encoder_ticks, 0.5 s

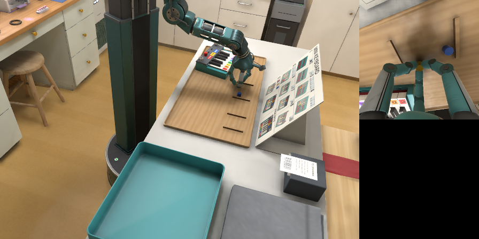R joints -30 1 79 31 -50 129, 359 210 807, 0 1 -100, -40 -92 -1, 11, tips 0 -13 151, 12 7 152, -12 7 151. Torso joints 827. Base. Camera 887 -881 1575, -47 60 -65, 75 66 7
1711,2056,2943,2401,1483,3515,11,0,-13,151,12,7,152,-12,7,151,827,0,0,2048

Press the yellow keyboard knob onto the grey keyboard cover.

1646,1990,3198,2362,1298,3580,24,0,13,134,-21,-13,122,21,-12,123,827,0,0,2048
